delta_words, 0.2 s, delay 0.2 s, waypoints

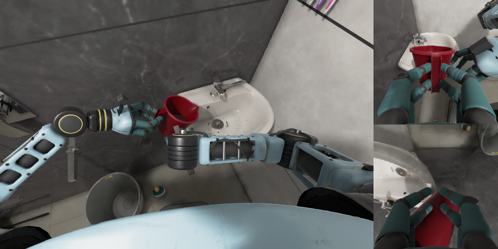R -18 507 241, -4 85 53, -94 14 -30, 13, tips 19 -15 131, 19 14 131, -19 16 131, -19 -14 131. L -101 432 279, 81 47 34, 39 -2 -92, 11, tips 18 14 131, 19 -13 131, -19 -13 130, -19 13 130. Base. Camera 1504, 0 86 51, 100 0 0

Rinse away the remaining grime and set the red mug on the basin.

R left 2 up 1 near 1 tipleft 1 open 1t500500500i500500500m500499500r500500500 L right 13 up 14 away 5 tipnear 6 tipleft 11 close 11t500474486i501539472m500540470r501462473 B500501500
